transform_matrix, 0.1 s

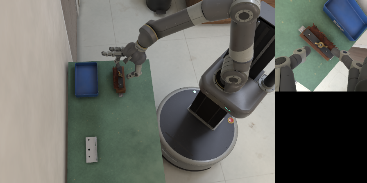R 368 -412 941, 37 -18 -91, -2 -98 19, 54, tips 0 -40 176, 30 123 159, 0 38 178, -30 123 158. Base. Camera 962 74 2207, -39 -25 -89, -67 74 8
matrix: 0.930 -0.021 0.367 0.368 0.050 -0.982 -0.181 -0.412 0.364 0.187 -0.913 0.941; gripper: 0.054; thumb: 0.000 -0.040 0.176; index: 0.030 0.123 0.159; middle: 0.000 0.038 0.178; ring: -0.030 0.123 0.158
base: 0.000 0.000 0.000

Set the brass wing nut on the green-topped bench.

matrix: 0.892 -0.258 0.372 0.377 -0.210 -0.964 -0.164 -0.414 0.401 0.069 -0.914 0.943; gripper: 0.055; thumb: 0.000 -0.039 0.176; index: 0.030 0.125 0.156; ring: -0.030 0.125 0.156
